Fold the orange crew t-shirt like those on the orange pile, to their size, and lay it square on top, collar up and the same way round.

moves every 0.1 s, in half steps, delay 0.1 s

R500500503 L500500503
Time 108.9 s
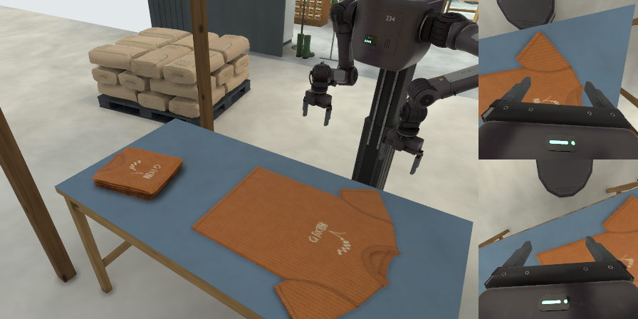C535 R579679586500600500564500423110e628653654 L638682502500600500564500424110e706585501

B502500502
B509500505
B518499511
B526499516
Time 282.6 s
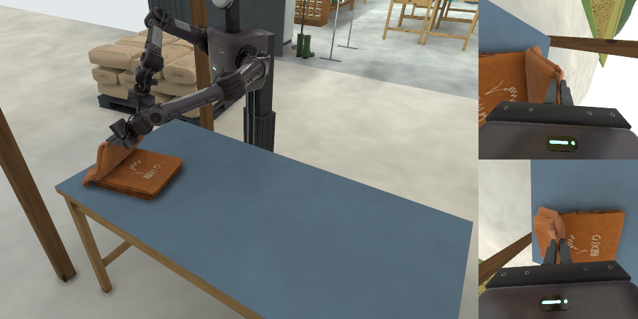C535 R379678594474596510590528466007e401586657 L360678542421553530451415519006e488617536

hold
R500500503 L500500503 B500501500
R497500506 L497500506 B499502500
R495498506 L495500506 B498503500
R493498507 L493498507 B498505500
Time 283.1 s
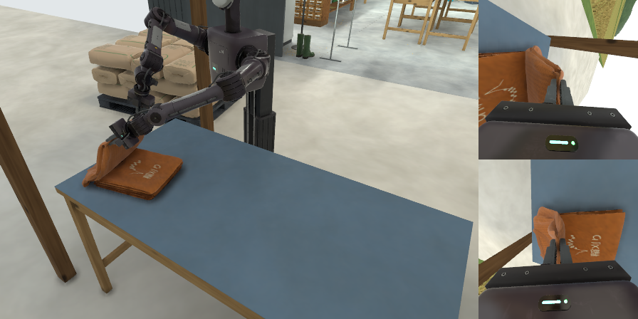C535 R379678594474596510590528466007e401586657 L360678543421553530451415519006e488617536

R491500510 L491498510 B498507500
R489500512 L488500511 B497508500
R485500514 L487500512 B496509500
R483500517 L484498515 B496510500
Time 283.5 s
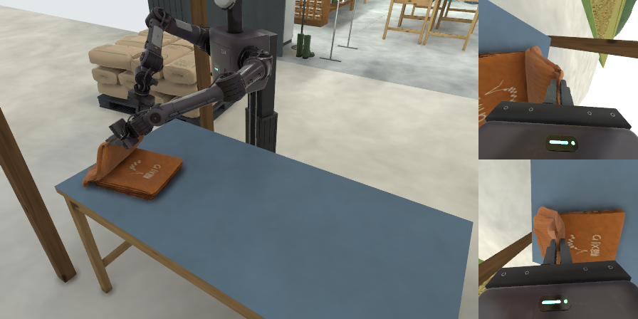C535 R379678594474596510590528466007e402586657 L360678542421553530450415519006e488617535

R483500517 L481498518 B496511500
R480500517 L480498517 B495512500
R478500518 L480500517 B495513499
R480498520 L478500518 B495514499
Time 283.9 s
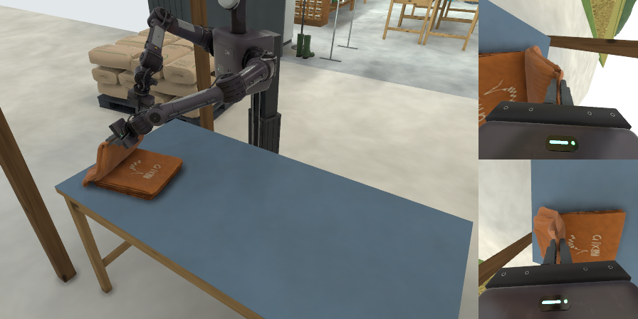C535 R379678594474596510590528466007e405586657 L360678543421553531451415519006e488618534

R477498520 L477500520 B495514500
R474500520e494496513 L477500520 B494514500
R476500521e494496513 L477498520 B494515500
R476498521e492500515 L476498521 B494515500
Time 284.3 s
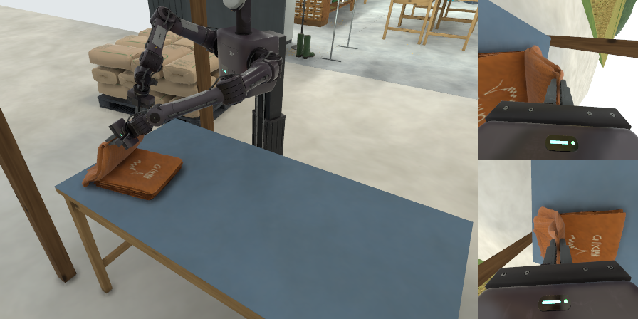C535 R378678595474596510590528466007e408585656 L360678543421553531451415519006e488619533

R477500520e494502513 L476498518 B494515500
R474500520e494502513 L476500518 B494514500
R477500520e492502512 L476498521 B494514500
R477500520e492500512 L477498520 B495514500
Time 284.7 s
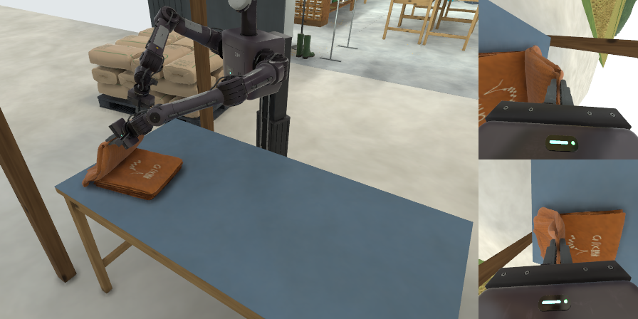C535 R379678595474596510590528466007e412585656 L360678543421553531451415519006e489620533

R478500518 L478498518 B495514499
R481500515 L481500515 B495512499
R481500515 L484500515 B495511500
R483498517 L484498515 B496510500
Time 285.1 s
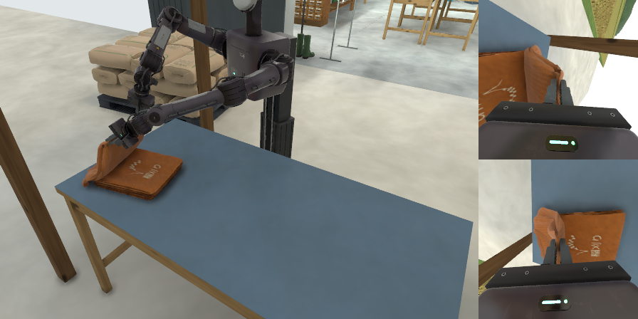C535 R379678595474596510590528466007e416585655 L360678543421553531451415519006e489621533

R487500515 L485498514 B497510500
R488500511 L488500511 B497508500
R491500508 L492500509 B497507500
R494500510 L495500509 B498505500
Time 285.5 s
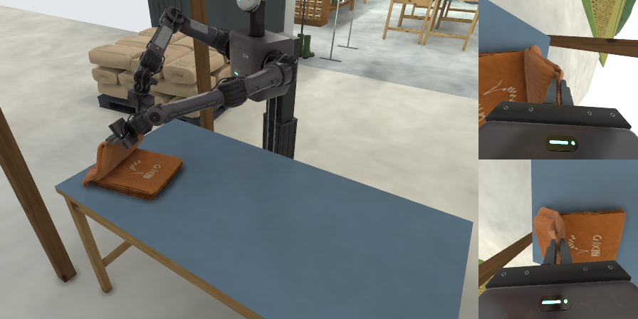C535 R379678595474596510590528466007e419585654 L360678543421553531451415519006e489621534

R495500509 L496498507 B499504500
L496500504
hold
hold
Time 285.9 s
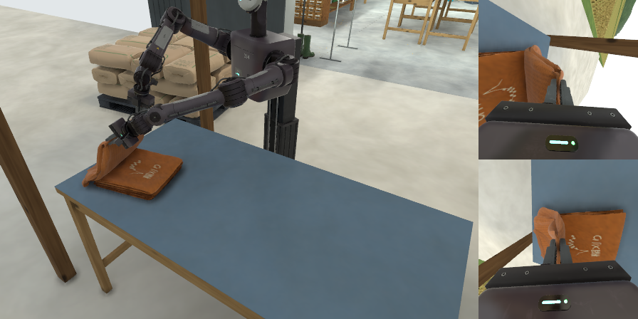C535 R378678595474596510590528466007e420585654 L360678543421553531451415519006e489622534

R503498503
hold
hold
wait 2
R506504500 L506502500
